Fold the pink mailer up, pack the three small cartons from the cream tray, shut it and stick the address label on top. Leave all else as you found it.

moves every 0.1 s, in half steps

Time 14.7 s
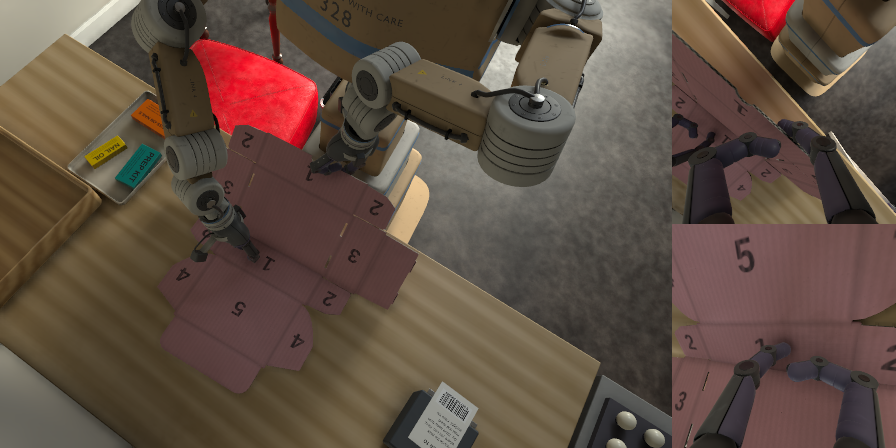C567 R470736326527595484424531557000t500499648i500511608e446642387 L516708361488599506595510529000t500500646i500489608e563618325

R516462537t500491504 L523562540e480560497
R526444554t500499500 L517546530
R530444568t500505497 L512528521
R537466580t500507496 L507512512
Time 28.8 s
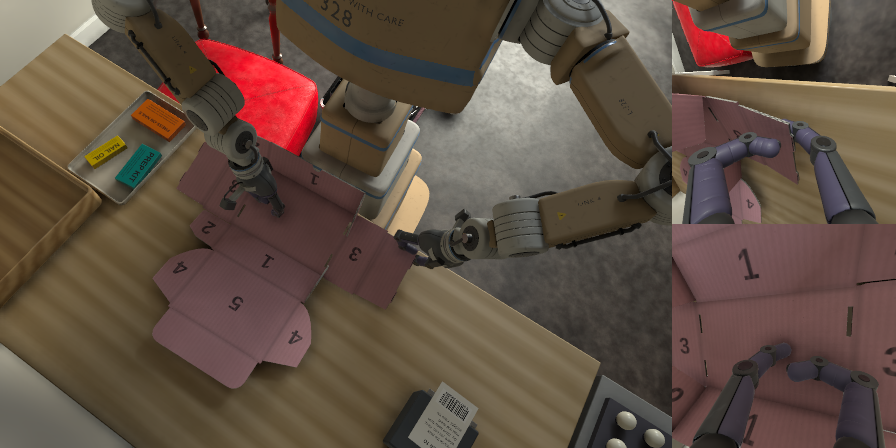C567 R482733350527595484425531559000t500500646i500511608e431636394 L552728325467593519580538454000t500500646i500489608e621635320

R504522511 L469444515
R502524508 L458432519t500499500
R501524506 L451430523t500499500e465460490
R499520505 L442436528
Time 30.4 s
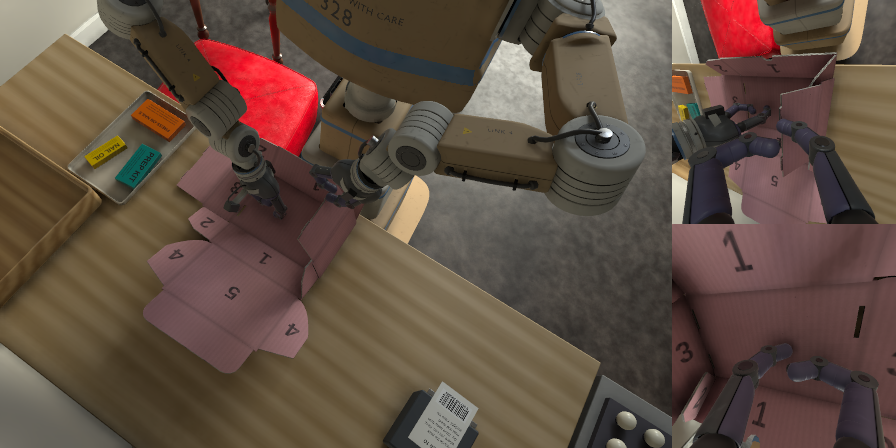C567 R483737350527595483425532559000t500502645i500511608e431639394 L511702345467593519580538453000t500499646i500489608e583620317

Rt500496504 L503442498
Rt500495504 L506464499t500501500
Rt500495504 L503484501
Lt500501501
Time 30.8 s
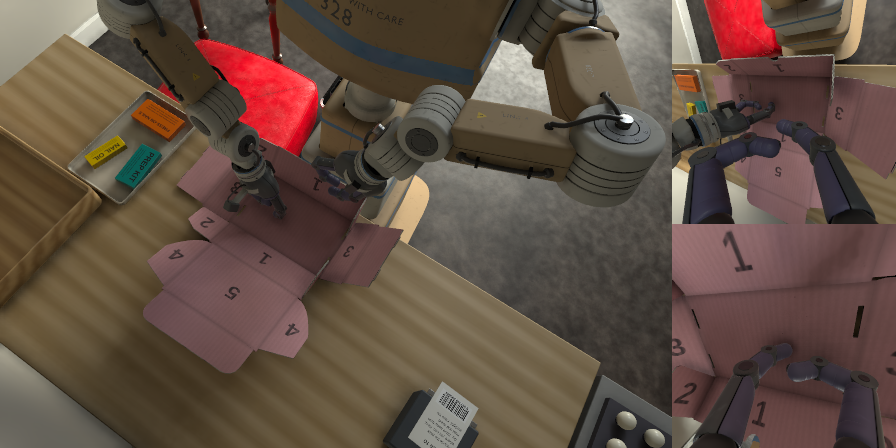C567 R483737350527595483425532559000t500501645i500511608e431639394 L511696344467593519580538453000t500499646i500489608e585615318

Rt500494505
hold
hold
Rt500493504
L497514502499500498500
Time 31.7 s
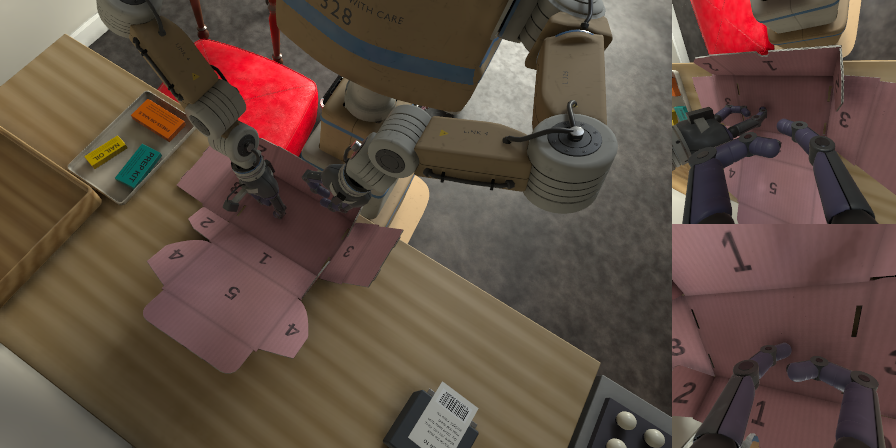C567 R483736350527595484425531559000t500501646i500511608e431639394 L507711344473595517581532452000t500500646i500489608e574623319

L477598504493502492500
L480592502494502494500
Rt500493504 L488588502495502496500
R495504507 L495574503
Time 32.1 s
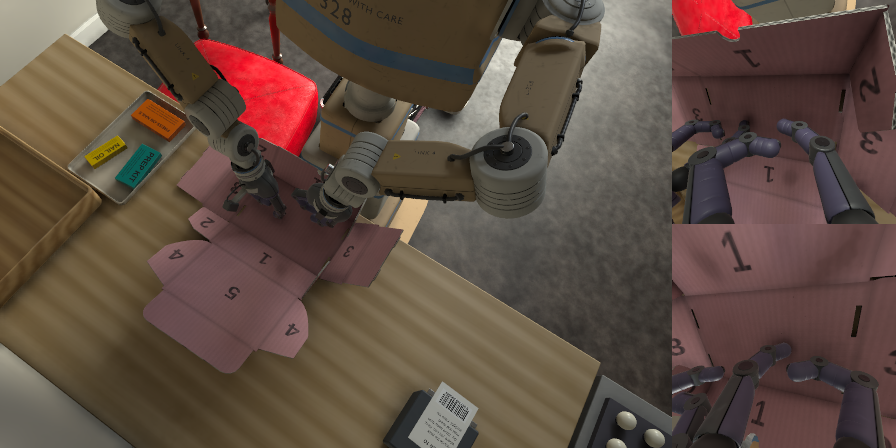C567 R482736351527595483426532559000t500500646i500511608e431639394 L503731345478597514582526449000t500500646i500489608e564635322

R485466513 L500552500
R476434518503510498500e470452517 L503528501
R473426525510532494500t500502499e463450528 L502510503e501508502
R468440529516554488500t500505497e460468534 Lt500504502e497504502
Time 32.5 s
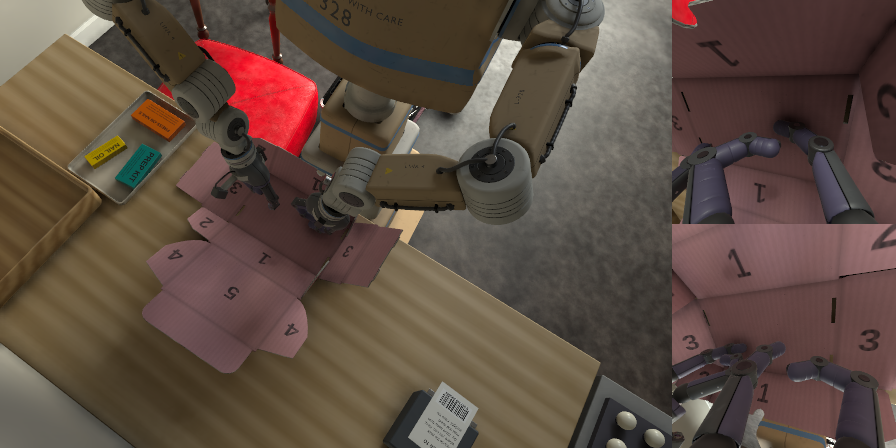C567 R478727354527595484432530567000t500494650i500511608e425632398 L503738344478597514582526449000t500496644i500489608e563640322

R467458530520570486500t500506497 L500504504t500506503
R465466531523580484500 L500504504t500507504
R466468533523582484500t500502499
R470470536523582484500 Lt500508504
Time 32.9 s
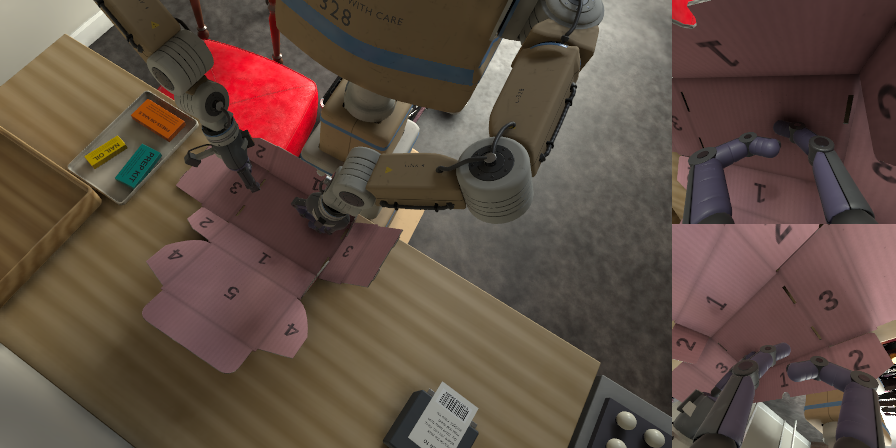C567 R471719360528594483479523595000t500500647i500511608e416630407 L503738344478597513582526449000t500496644i500489608e563640322

R473474538525582483500 Lt500509505
R481480539525582483500 Lt500510505
R489486541526582485500e477502532
R496490546526582485500e480502530 Lt500510506
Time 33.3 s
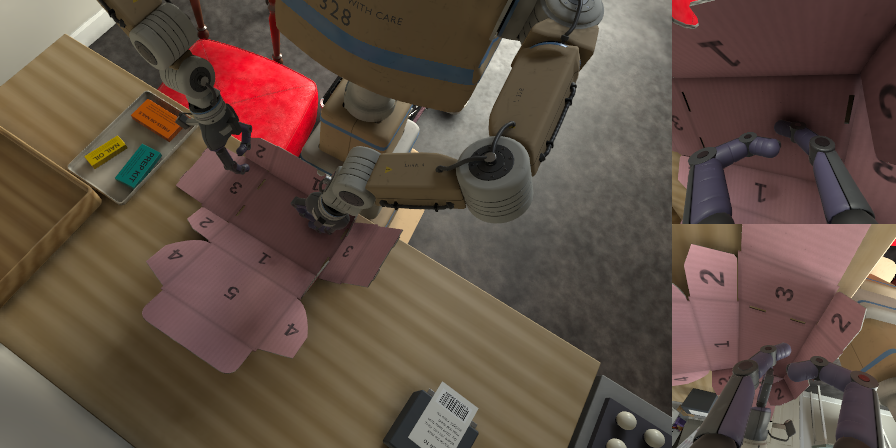C567 R467715368529594482537506593000t500500646i500511608e410630415 L503738345478597513582526449000t500497644i500489608e563640322

R505496550525582483500e482506529 Lt500511506e495506503
R511500551525584483500
R515502554527582482500 Lt500512506
R515502554527582482500
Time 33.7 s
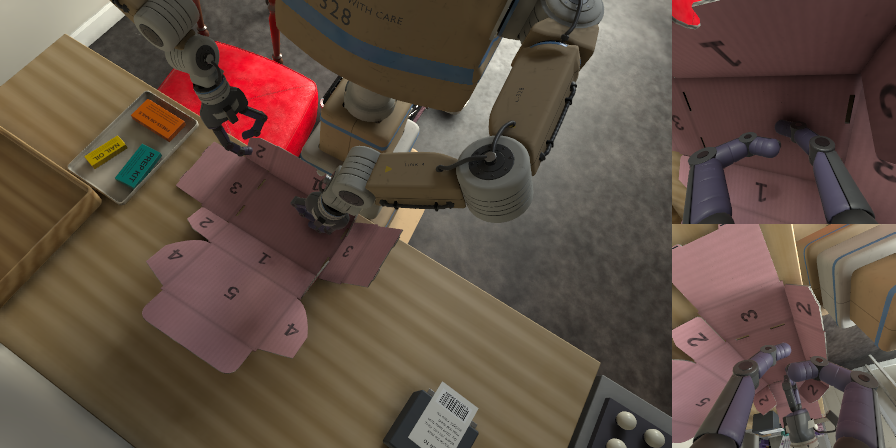C567 R468715378530594482582485556000t500500646i500511608e406632421 L503738345478597513582526449000t500497644i500489608e563640322

R515502554526582481500 Lt500513507
R516504556526582481500
R517504555527582482500e490508519 Lt500514507
R516506553527580482500e494508517
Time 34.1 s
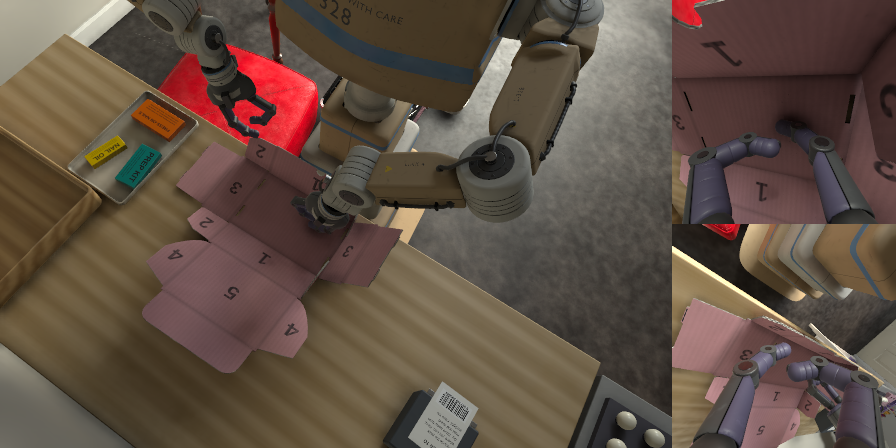C567 R471716389531593481595468499000t500500646i500511608e404635427 L503737345477596514582526449000t500498645i500489608e563640322

R513510548525576483500e494512517 Lt500514507
R510526538522562485500e494528517 Lt500515507
R505552520513542490500e499546514
R498570501507522496500e498554513
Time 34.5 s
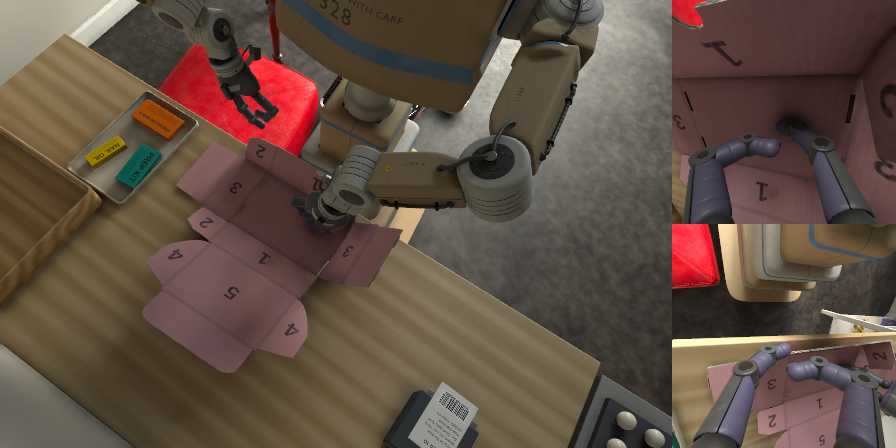C567 R473721396532593480582463457000t500500646i500511608e403640430 L503737345477596514582526449000t500498645i500489608e563640322

R489564485503508498500 Lt500516507
R488546479
R491520484 Lt500516507
R499504494 Lt500517507
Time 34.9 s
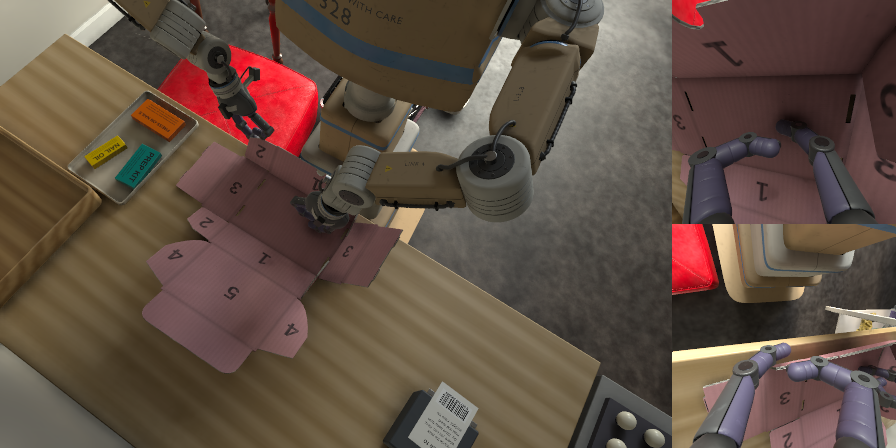C567 R470733393532593481578462451000t500500646i500511608e404647431 L503737345477596514582526449000t500498645i500489608e563640322

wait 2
Lt500517507
Lt500518508
R504496500
hold
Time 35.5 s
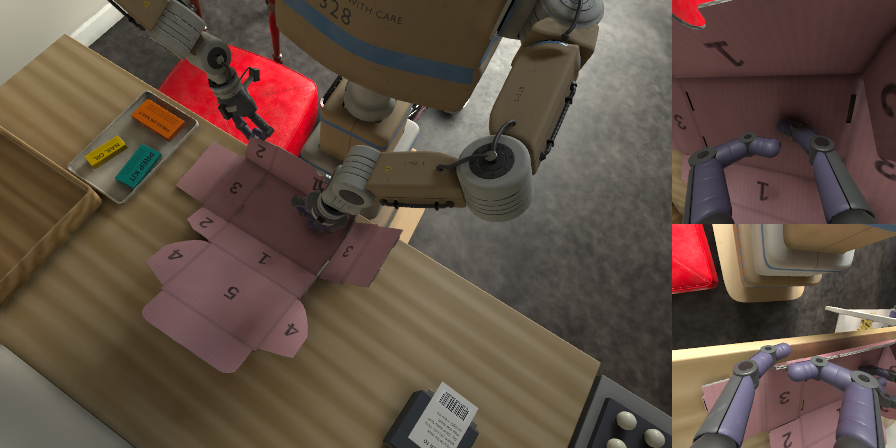C567 R470733393532593480579462451000t500500646i500511608e404647431 L503737345477596514582527449000t500499646i500489608e563640322

hold
Lt500518507
hold
R502498499
R499492489
R494486478500498500500
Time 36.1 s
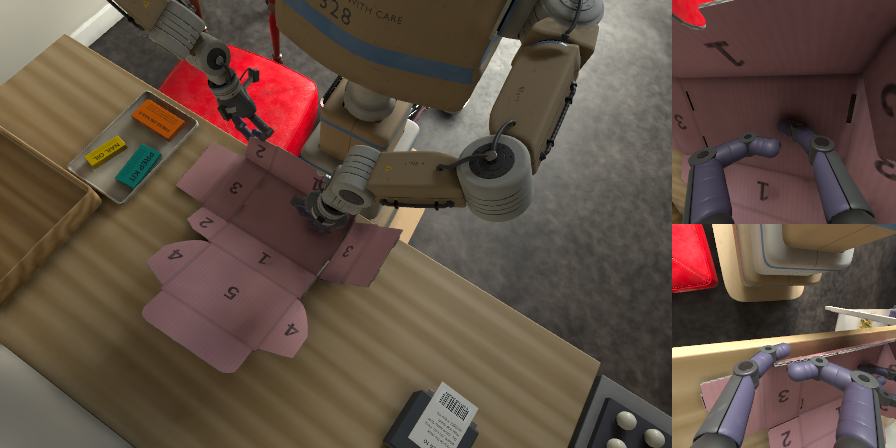C567 R470732392532593480579462451000t500500646i500511608e404647431 L503737345477596514582527449000t500499646i500489608e563640322

R487478466
R486476460
R491474452
R500474447 Lt500519507
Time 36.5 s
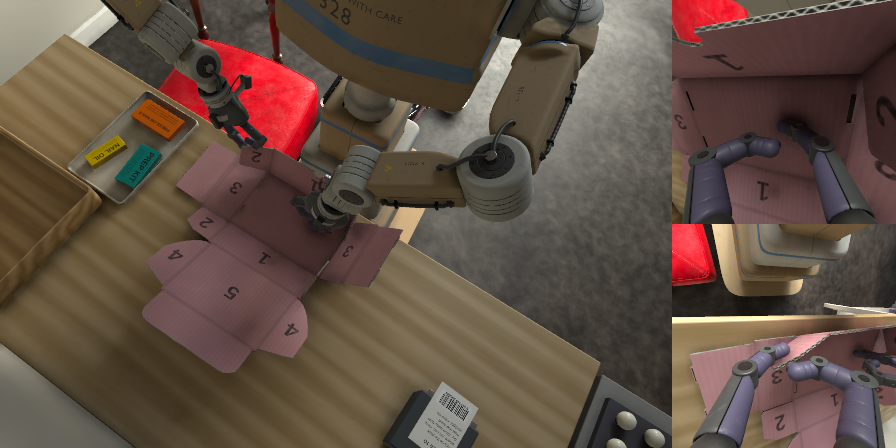C567 R467728383532593481579462452000t500499647i500511608e404643428 L503737345477596514582527449000t500499646i500489608e563640322

R517476444t500501499
R532484447
R546492455t500502498e533494440
R554500465t500503498
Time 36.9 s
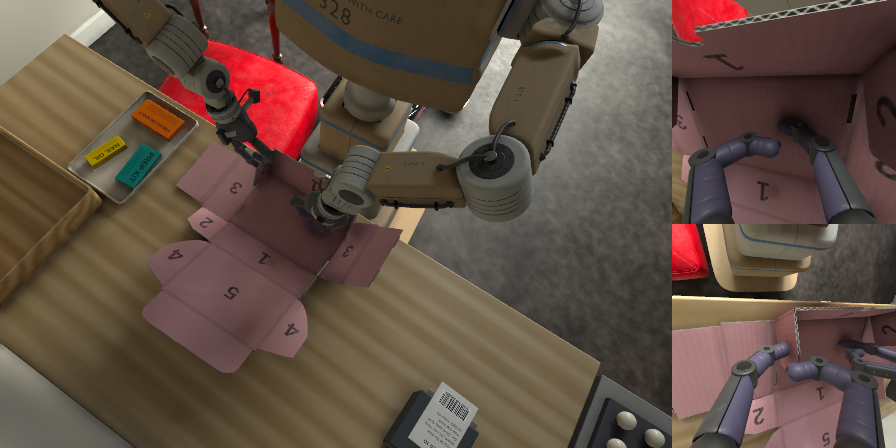C567 R474725373532593481579462452000t500499646i500511608e409641417 L503737345477596514582527449000t500500646i500489608e563640322

R554506478 Lt500518507
R555514492
R551518505
R546520513 Lt500518506
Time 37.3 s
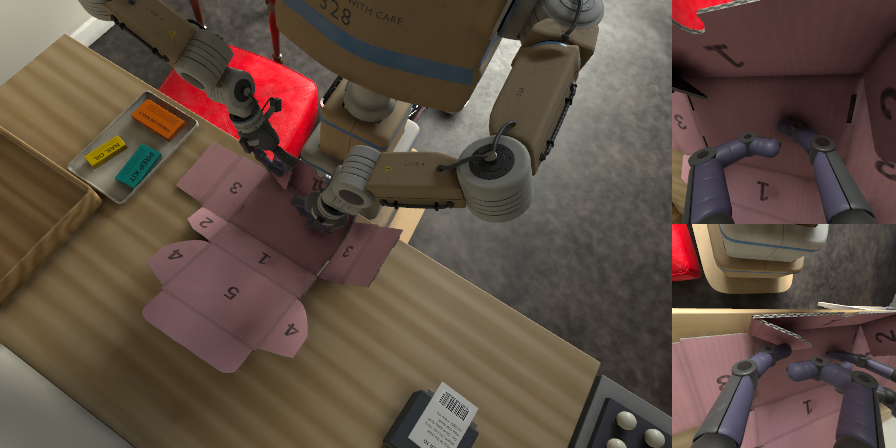C567 R484729371532593481579462452000t500501645i500511608e416644408 L503737345477596514582527449000t500499646i500489608e563640322

R530512513t500501500
hold
R489492497t500500501
R466480489
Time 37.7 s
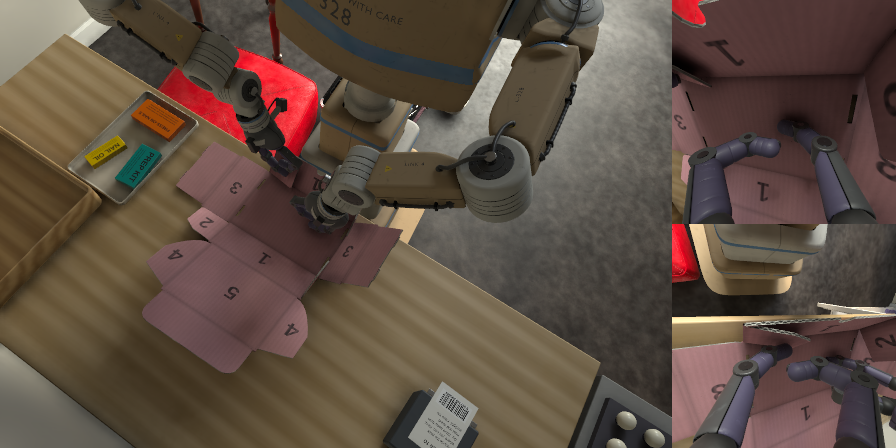C567 R485729372532593481579462452000t500502645i500511608e417646407 L502737345477596514582527449000t500500645i500489608e563640322

R449474495t500499501
R437476506
R434484526t500499500 Lt500517507
R438492540e459486565
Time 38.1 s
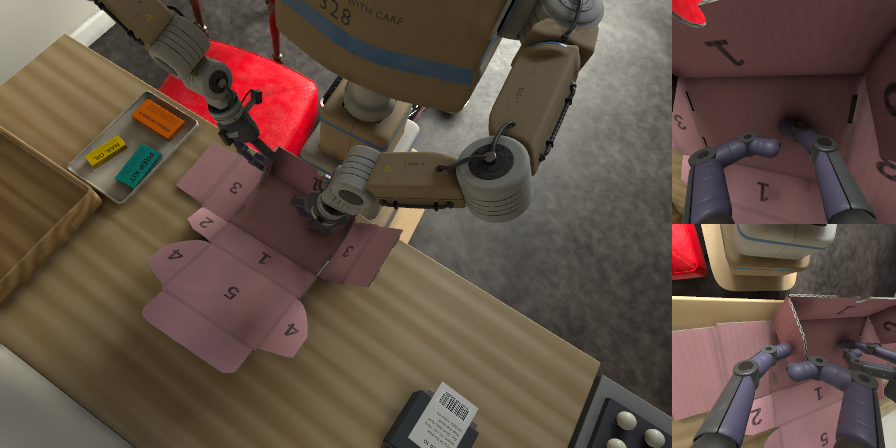C567 R472725374533593480579462452000t500501646i500511608e410642416 L502737345477596514582527449000t500500645i500489608e563640322

R436500513e472490548 Lt500516508
R429506472e486488524
R425510441e498494504
R423508433 Lt500516507
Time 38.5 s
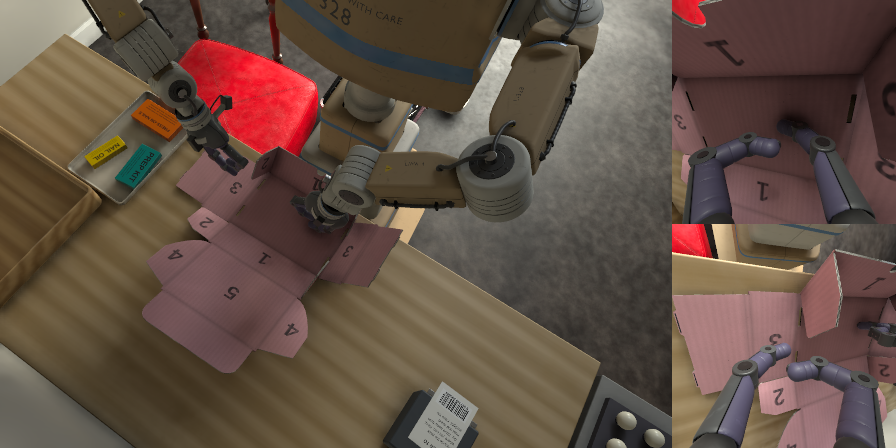C567 R457727368533592481579462452000t500500646i500511608e406640423 L503737345477596514582527449000t500499645i500489608e563640322

R424508435
R425508437
R425508437
R425508437
